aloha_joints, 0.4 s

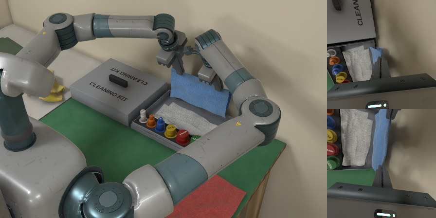R joints 95 23 -87 81 73 -82 -31, 793 -108 170, 42 0 -91, 91 0 42, 2. L joints 98 18 -92 78 75 -80 -28, 793 62 172, 42 0 -91, 91 0 42, 2. Torso joints 618. Base. Camera -268 -618 1048, 62 44 -65, 58 -81 0
[1.713, 0.309, -1.599, 1.363, 1.316, -1.397, -0.487, 0.02, 1.667, 0.400, -1.523, 1.413, 1.272, -1.438, -0.549, 0.02, 0.618, 0.000, 0.000, 0.000]

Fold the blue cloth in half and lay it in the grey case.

[1.702, 0.312, -1.604, 1.365, 1.306, -1.389, -0.485, 0.01, 1.655, 0.398, -1.528, 1.414, 1.261, -1.430, -0.544, 0.01, 0.618, 0.000, 0.000, 0.000]
